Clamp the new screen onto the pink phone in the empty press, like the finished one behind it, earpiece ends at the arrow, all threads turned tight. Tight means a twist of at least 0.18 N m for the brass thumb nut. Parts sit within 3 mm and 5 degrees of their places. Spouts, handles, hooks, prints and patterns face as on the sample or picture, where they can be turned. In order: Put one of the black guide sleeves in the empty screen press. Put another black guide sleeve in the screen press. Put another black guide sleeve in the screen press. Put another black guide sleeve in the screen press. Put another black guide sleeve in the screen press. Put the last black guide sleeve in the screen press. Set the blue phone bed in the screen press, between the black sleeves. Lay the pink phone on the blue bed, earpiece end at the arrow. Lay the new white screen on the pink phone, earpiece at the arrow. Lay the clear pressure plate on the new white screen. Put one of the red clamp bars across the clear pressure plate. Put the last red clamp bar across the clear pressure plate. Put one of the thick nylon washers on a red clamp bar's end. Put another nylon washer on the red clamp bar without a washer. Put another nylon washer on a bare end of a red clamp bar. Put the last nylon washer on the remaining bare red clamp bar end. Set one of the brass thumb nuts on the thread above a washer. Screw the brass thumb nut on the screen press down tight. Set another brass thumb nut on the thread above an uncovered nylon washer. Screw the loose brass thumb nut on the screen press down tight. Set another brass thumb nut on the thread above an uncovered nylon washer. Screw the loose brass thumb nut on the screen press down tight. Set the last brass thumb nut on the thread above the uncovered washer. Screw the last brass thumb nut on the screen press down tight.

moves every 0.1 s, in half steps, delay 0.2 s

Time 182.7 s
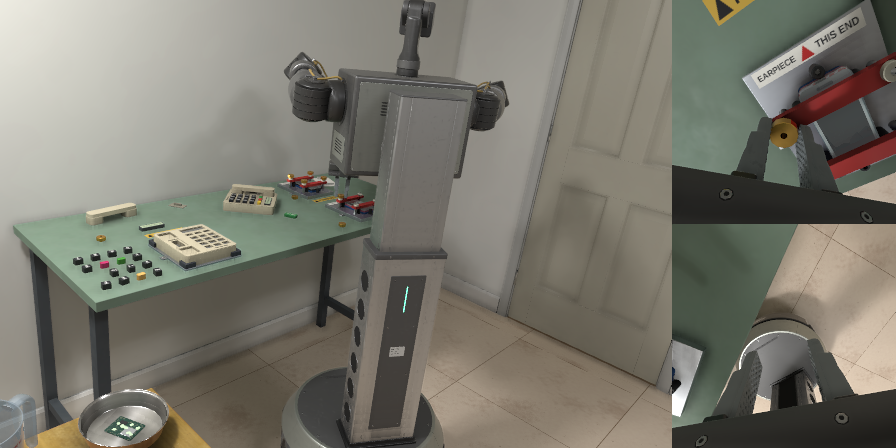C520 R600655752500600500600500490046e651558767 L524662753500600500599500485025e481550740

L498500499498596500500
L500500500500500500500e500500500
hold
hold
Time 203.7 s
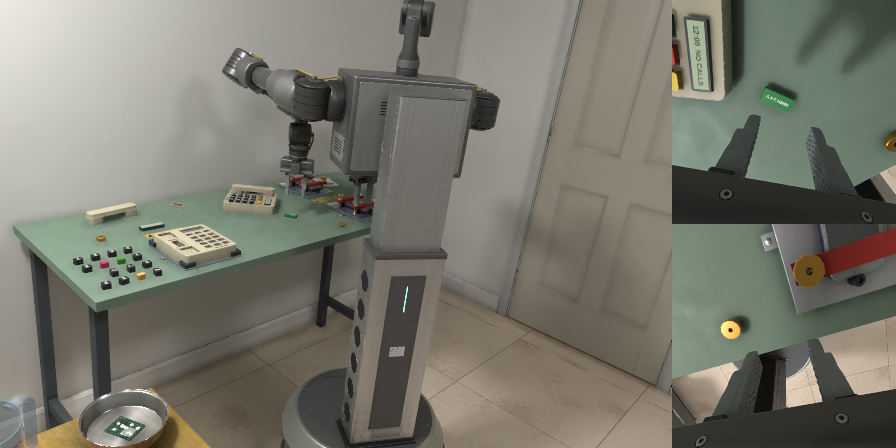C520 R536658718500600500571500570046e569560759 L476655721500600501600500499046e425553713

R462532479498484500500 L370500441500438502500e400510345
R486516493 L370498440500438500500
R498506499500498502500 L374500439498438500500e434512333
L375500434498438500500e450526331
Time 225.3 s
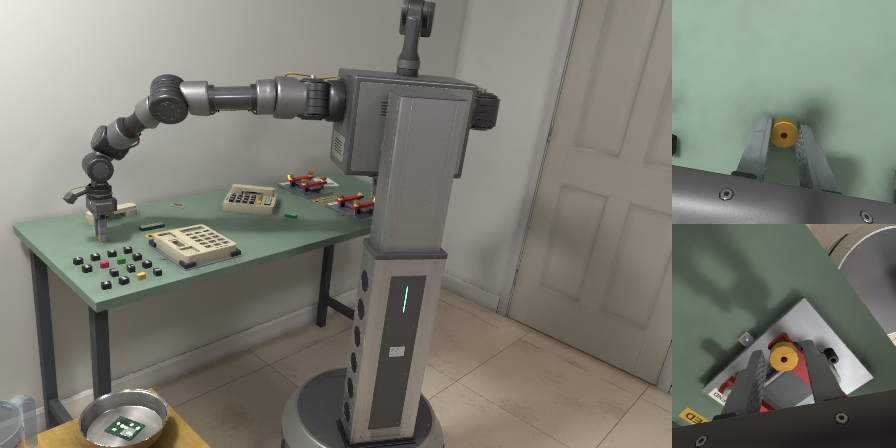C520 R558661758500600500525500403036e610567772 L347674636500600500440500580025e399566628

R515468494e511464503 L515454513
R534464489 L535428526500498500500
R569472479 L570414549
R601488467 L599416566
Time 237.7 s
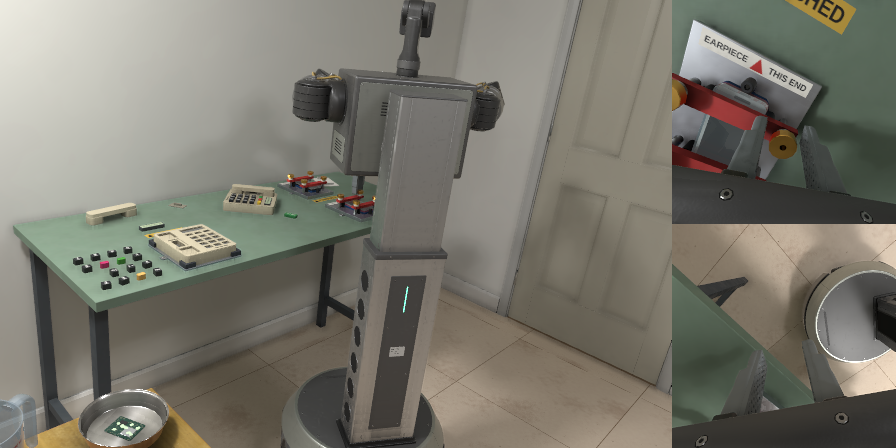C520 R599655745500600500525500403036e648559768 L542662773500600500552500585034e499562741

hold
R500500500
hold
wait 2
L500500498
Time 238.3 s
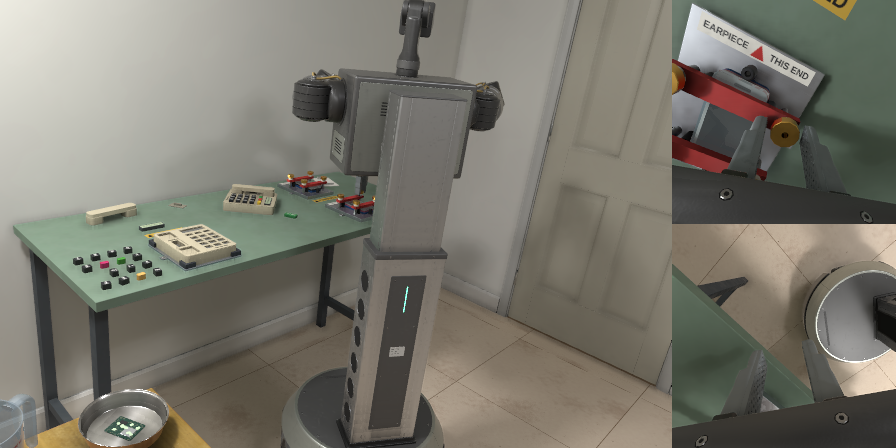C520 R599654745500600500525500403036e648559768 L544662772500600500552500585034e500563740

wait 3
L500498498500480500504
L500498498500464500483
L498500500500470500500
L498500500500486500500
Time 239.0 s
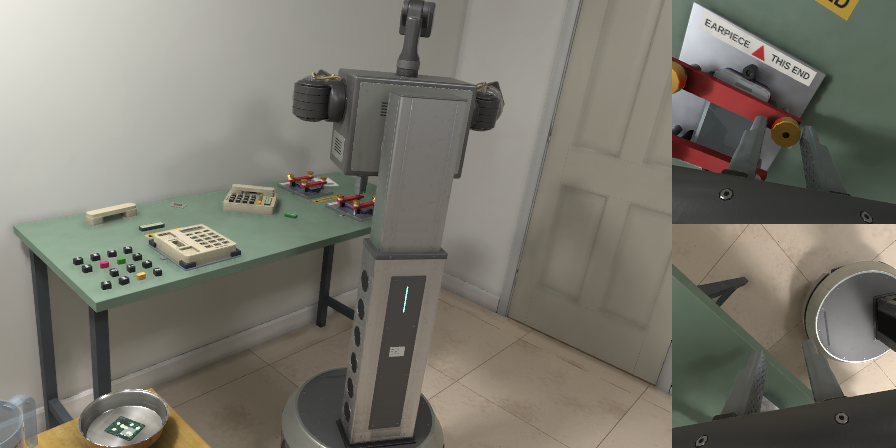C520 R599655745500600500525500403036e648559768 L544662772500600500545500589035e499564741

hold
L497500497500506500500
L497500497498538500500
L497500497498572500500
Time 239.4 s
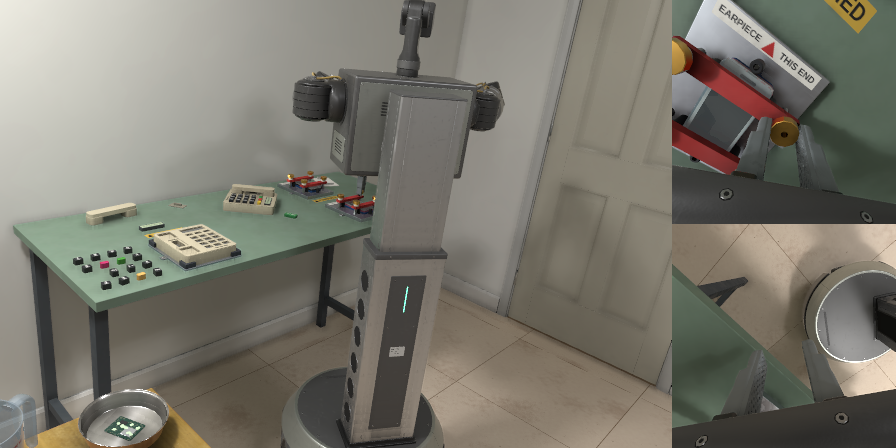C520 R599655745500600500525500403036e648559768 L544662772500600500536500593025e499564741

L497500497500594500500
L497500497500600502500e504490501
L497500497500600502500e502496501
L500500498498598500500e502506500
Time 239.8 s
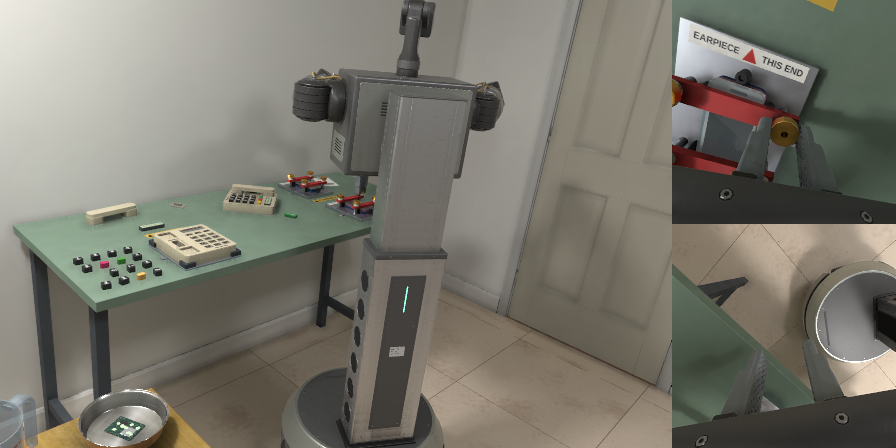C520 R599655745500600500525500403036e648559768 L544662772500600500575500566025e500561740

L500500498498600500500e502504500
L500500498498600500500e504498499
L500500498500598500500e502492500
L500500498500596502500e504496501
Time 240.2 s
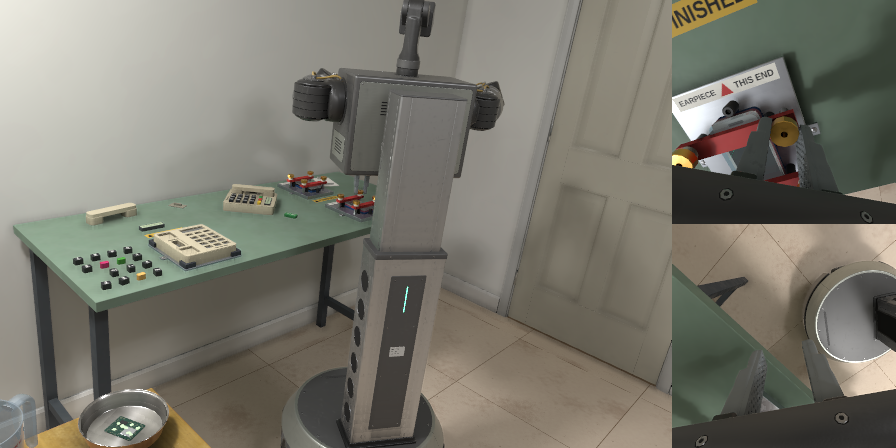C520 R599655745500600500525500403036e648559768 L543662772500600500600500505025e500561740

L500500498500598502500e502500500
L501500498500598500500e500502502
L501500498500598500500e500500500
L501500498500598500500e500504502
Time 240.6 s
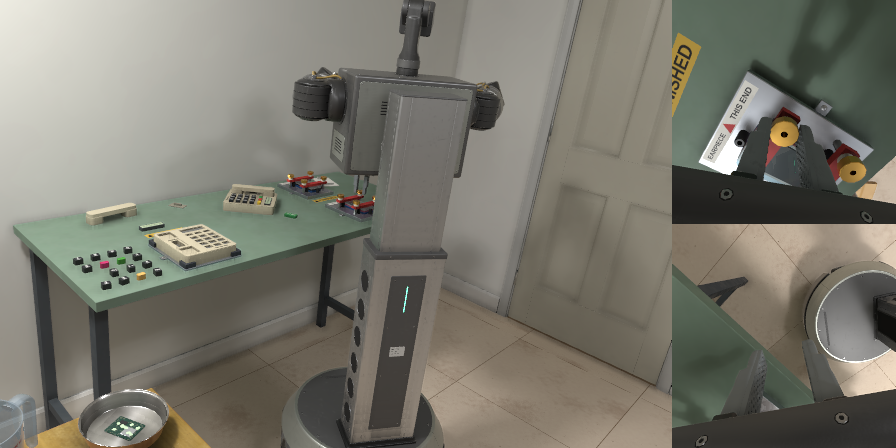C520 R599655745500600500525500403036e648559768 L543662772500600500581500442025e500561740

L501500498500598500500e502502501
L503500497500598500500e502502501
L503500497500598502500e503500497
L503500495500594502500e502502501
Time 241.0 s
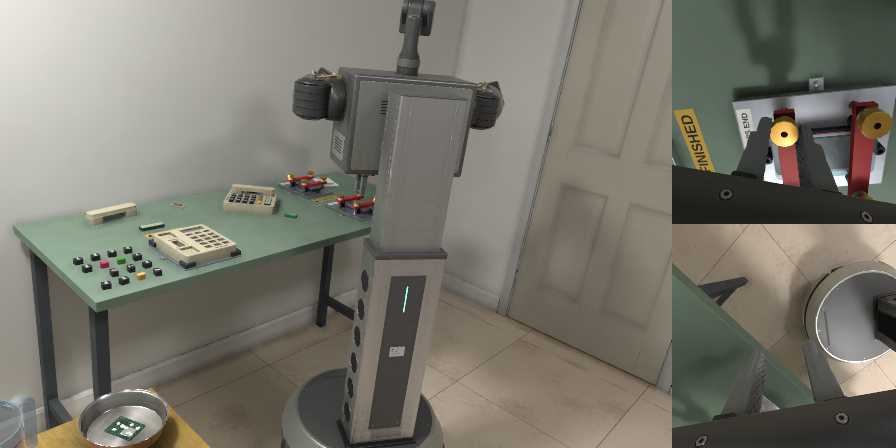C520 R599654745500600500526500403036e648559768 L543662772500600500528500404025e500561740

L503500495498574500500
R500500498 L500500500500472500500e502500500
hold
hold
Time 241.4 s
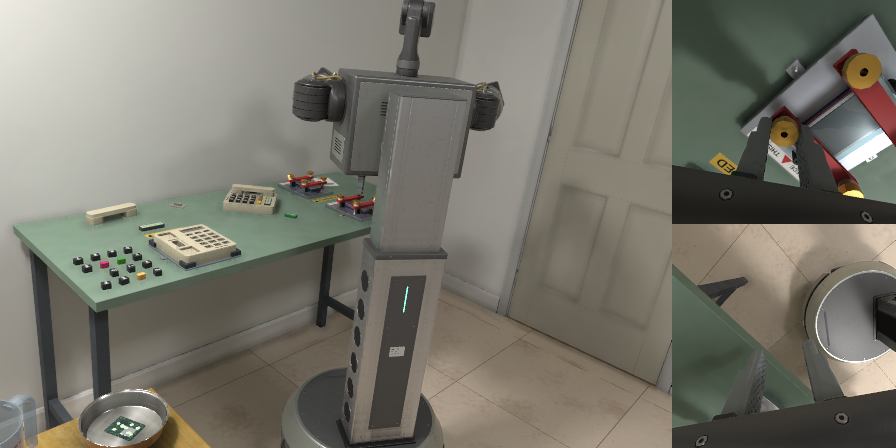C520 R599655745500600500525500403036e648559768 L543662772500600500476500403025e501561740

hold
hold
R500500500 L500500500500518498500
L500500498500536498500e492506502
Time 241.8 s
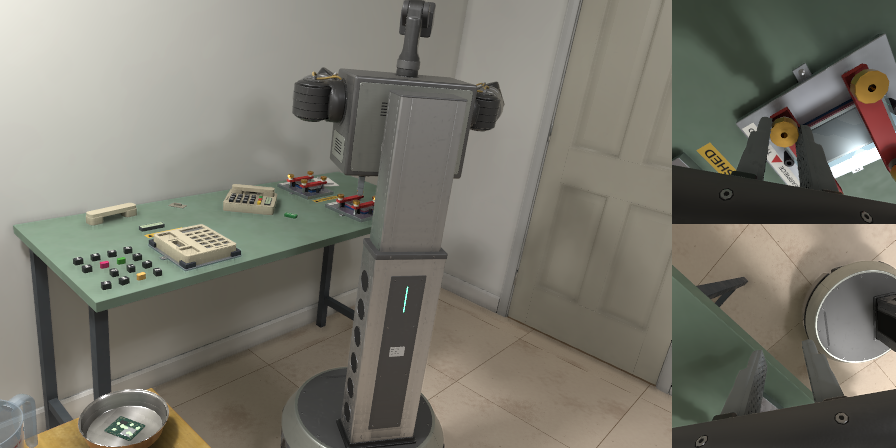C520 R599655745500600500525500403036e648559768 L543662772499600500499500400025e501561740

L500500498500540498500
L500500498500530500500
L500500498500518500500
hold
